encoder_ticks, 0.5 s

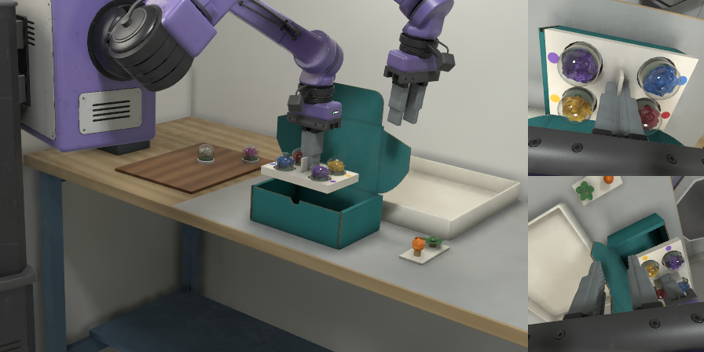R joints 137 4 -4 76 28 -73 -76, 591 -274 253, -1 12 -99, -100 5 2, 30. L joints 111 -22 45 58 -18 -74 92, 498 -132 142, 0 1 -100, -23 97 1, 3. Torso joints 794. Base. Camera -554 -1283 614, 60 74 -31, 78 -62 5
3602,2093,2001,2912,2368,1214,1183,30,3315,1797,2558,2706,1839,1205,3092,3,794,0,0,2048

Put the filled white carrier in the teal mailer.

3495,2116,2060,2742,2352,1129,1082,30,3317,1798,2558,2710,1839,1208,3092,0,794,0,0,2048
